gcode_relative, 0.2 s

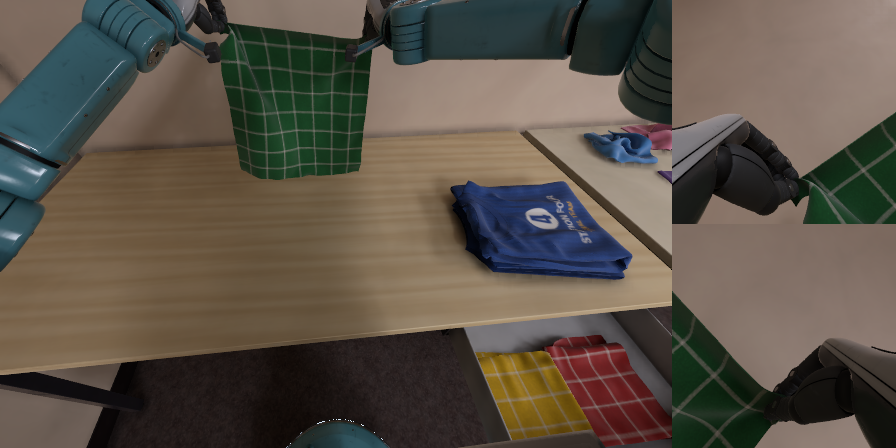R 798 -143 1180, 73 3 -69, 69 0 73, 0, tips 18 41 126, 22 51 126, 7 45 124. L 796 153 1216, 79 -19 -58, -56 13 -82, 0, tips 13 -42 123, 19 -54 125, 4 -53 124. Base. Head -6 49. Camera 158 -8 1328, 66 -7 -75, -10 -99 0

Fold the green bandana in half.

T1 G91 G1 X6.5 Y-9.2 Z9.8 A-0.9 B-5.1 C-0.9 S0.0
T2 G91 G1 X10.3 Y-2.5 Z-12.4 A-0.1 B-0.4 C1.6 S0.0
M100 (base) 0.3 0.1 0.0
